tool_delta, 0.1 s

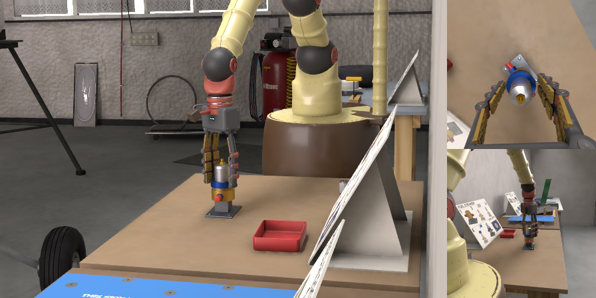R -16 437 1793, 0 100 0, -64 0 77, 68. Camera 527, -1 20 98, 100 3 0

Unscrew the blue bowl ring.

R500500500500500553500
